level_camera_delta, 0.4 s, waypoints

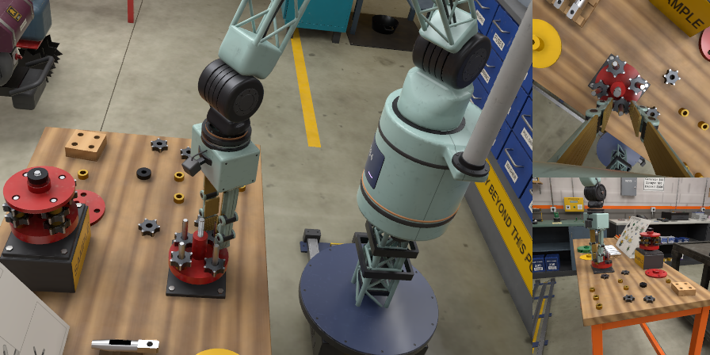R 7 837 838, 0 100 0, -53 0 85, 42. Camera 924, 8 63 77, 99 -13 0

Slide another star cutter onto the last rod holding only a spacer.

R500501500500500500515
